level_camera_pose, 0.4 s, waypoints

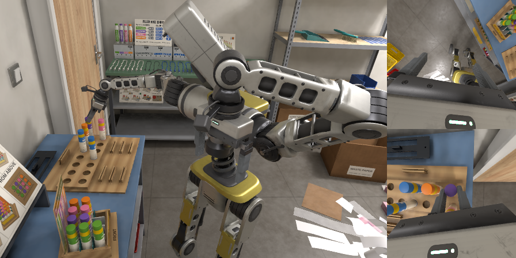R -498 722 1317, -49 86 -14, -28 0 96, 27. L 76 372 508, 0 100 0, -67 0 74, 110. Base. Camera 865, 3 50 87, 100 -6 0
R375681579451586486472500596027 L519593377500600500433500574110 B500500500

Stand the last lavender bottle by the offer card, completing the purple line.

R378649576453586483465500594023
